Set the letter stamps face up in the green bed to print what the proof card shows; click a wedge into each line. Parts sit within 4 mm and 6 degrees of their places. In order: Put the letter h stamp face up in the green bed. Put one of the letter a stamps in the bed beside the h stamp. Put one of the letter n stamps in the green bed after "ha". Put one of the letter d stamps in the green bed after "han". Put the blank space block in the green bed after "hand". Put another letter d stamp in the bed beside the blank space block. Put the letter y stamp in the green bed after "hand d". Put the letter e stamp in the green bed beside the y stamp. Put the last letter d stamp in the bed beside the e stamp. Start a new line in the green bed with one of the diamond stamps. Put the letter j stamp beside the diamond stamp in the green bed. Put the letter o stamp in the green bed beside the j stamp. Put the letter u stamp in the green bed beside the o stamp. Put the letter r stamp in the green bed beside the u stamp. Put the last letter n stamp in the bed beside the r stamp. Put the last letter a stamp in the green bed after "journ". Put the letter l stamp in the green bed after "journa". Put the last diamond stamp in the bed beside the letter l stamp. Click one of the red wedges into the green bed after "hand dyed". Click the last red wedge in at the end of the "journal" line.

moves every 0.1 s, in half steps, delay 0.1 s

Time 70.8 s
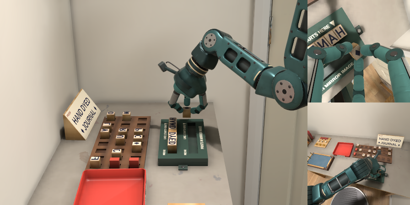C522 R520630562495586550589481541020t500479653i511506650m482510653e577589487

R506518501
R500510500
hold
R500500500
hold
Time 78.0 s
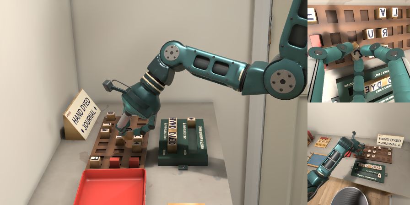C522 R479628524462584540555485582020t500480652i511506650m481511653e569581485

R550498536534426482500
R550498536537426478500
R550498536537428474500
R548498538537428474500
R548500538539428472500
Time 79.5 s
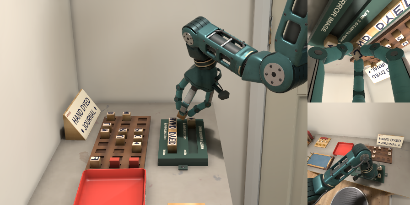C522 R518628551462592509409465477020t500480653i511506650m481511652e568580494

R509514513460470465500i500501500m507494496
R505514509459480471500m507494496
R503514508463484474500m507494497
R504516504476490481500m507494497
R502518498i499500500m507494497
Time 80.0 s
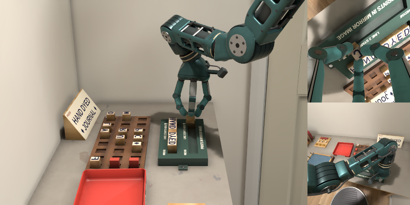C522 R522631554494595468411480458020t500480653i511506650m481511652e552568515

R500514496m507494497
Rm507494496
Rm507494496
Rm507494496
R502502500500500502500m507494497
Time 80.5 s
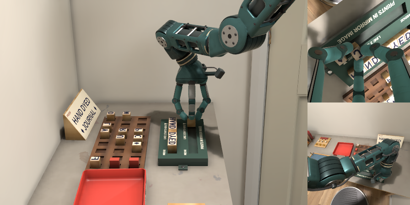C522 R522634554498593464411482458019t500480653i511506650m481511652e550565518

R506506505500498516500m507494497
R511512507498496532500m507494497
R513514506498496532500m507494497
R510512503500498518500m507494496
R504508502500500502500m507494496
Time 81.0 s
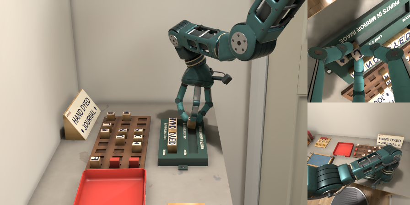C522 R523636555484591463416467456020t500480653i511506650m481511652e556569515

R500504502499502490500m507494496
R494506501500500480500m507494497
R490508501499500472500m507494497
R492508501499500478500m507494497
R496506504499500488500t500504498m506495497
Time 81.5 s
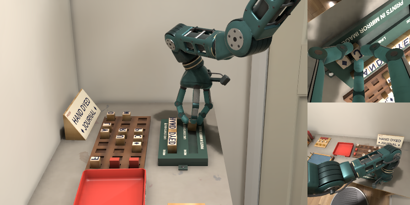C522 R523638556493592463413476456020t500480653i511506650m481511652e552565519

R499506506t500502499m502498499
R499504508t500499500i501500500m499500500
R501502506t500499500i501501500m499501500
Rt500498500i502501500m498501500
Rt500498500i503502500m498501500
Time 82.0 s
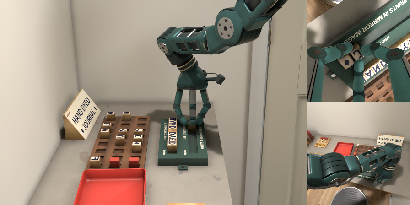C522 R523639557498593462412480456022t500478653i511506650m480512653e548561522

R500498500t500496500i504502501m497502500
R500486500i504502501
R500472500502502500500i506504502m499500500
R496470500513508508500i506504502
R494474497526514515500i506503502
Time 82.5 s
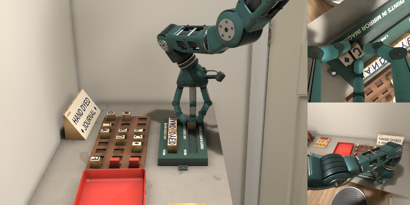C522 R523636557498593463412480457031t500474653i516509651m477513653e549562521

R496478496534518520500
R488480499536534522500
R473484503537554524500
R461488508531572526500
R452494511521582527500
